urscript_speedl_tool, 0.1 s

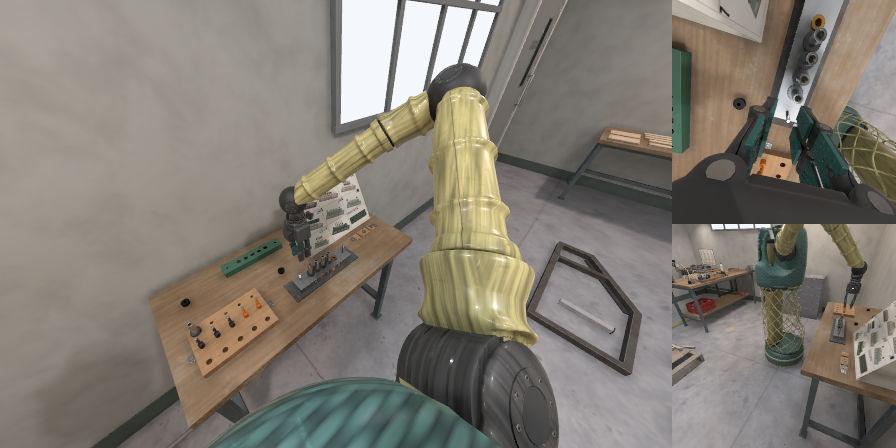R -130 618 572, 1 100 0, 68 -1 -74, 28. Base. Camera 1608, 0 64 77, 100 0 0

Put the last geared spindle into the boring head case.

speedl(in_tool([-0.243, -0.040, 0.008, 0.00, 0.00, 0.00]), a=5)
rq_move(191)
set_base([0.000, 0.000, 0.00])
